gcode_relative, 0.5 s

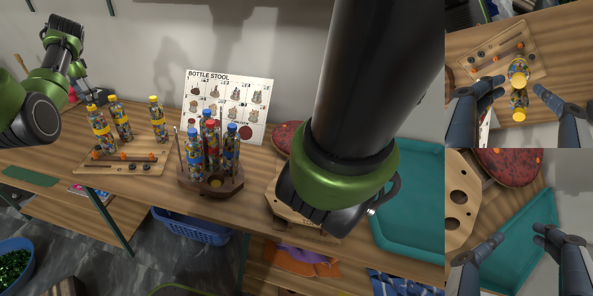R 530 -482 217, 52 -30 -80, 69 -40 60, 45, tips 0 -32 146, 12 30 147, -12 30 147. L 515 472 262, 0 0 -100, 35 94 0, 45, tips 0 32 145, 12 -31 146, -12 -31 147. Base. Camera -35 -180 604, 74 18 -64, 24 -97 0

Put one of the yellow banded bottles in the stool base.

T1 G91 G1 X0.0 Y0.0 Z0.0 A0.0 B0.0 C0.0 S45.7
T2 G91 G1 X-0.1 Y1.6 Z-26.6 A0.0 B0.0 C0.0 S42.6
T2 M100 (thumb) 0.0 -1.2 -0.3
T2 M100 (index) 0.0 0.1 0.1
T2 M100 (middle) 0.0 0.1 0.1
